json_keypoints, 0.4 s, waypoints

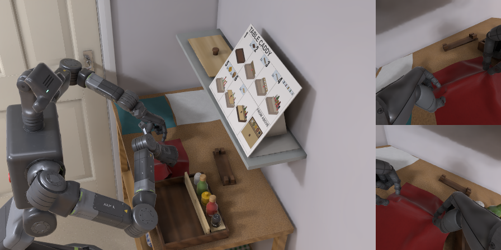R 485 87 56, -1 31 -95, 100 1 -1, 0, tips 16 37 124, 17 50 125, 6 45 63, -10 43 56, -22 42 51. L 486 235 45, 1 -31 -95, -100 -1 -1, 15, tips 14 -26 124, 15 -68 126, 6 -44 74, -10 -40 66, -22 -39 59. Base. Camera 142 -1325 1468, 22 73 -64, 96 -28 2
{"right": {"points": [486.0, 49.8, 170.3, 475.1, 86.7, 56.2, 495.1, 86.8, 56.1], "thumb": [15.9, 36.6, 123.9], "index": [16.7, 50.5, 125.3], "middle": [6.4, 44.7, 62.7], "ring": [-10.3, 43.4, 56.2], "little": [-22.1, 41.8, 51.1]}, "left": {"points": [484.9, 271.9, 159.3, 468.9, 234.9, 44.9, 503.7, 235.3, 45.2], "thumb": [14.3, -26.1, 123.9], "index": [15.0, -67.9, 126.1], "middle": [6.1, -43.8, 74.4], "ring": [-9.6, -40.4, 65.9], "little": [-21.5, -39.4, 59.3]}, "base": [0.0, 0.0, 0.000]}

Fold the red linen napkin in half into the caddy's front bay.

{"right": {"points": [485.9, 49.4, 170.2, 475.0, 86.3, 56.1, 495.0, 86.5, 56.0], "thumb": [17.1, 55.4, 116.6], "index": [20.8, 29.9, 115.8], "middle": [6.4, 45.2, 62.2], "ring": [-10.7, 42.9, 55.6], "little": [-21.7, 41.7, 51.2]}, "left": {"points": [485.6, 276.8, 145.2, 469.0, 239.1, 31.2, 503.5, 239.5, 31.3], "thumb": [14.9, -26.5, 124.4], "index": [15.1, -67.7, 126.1], "middle": [6.0, -43.7, 74.4], "ring": [-9.6, -40.5, 66.1], "little": [-21.7, -39.9, 59.1]}, "base": [0.1, 0.1, 0.000]}
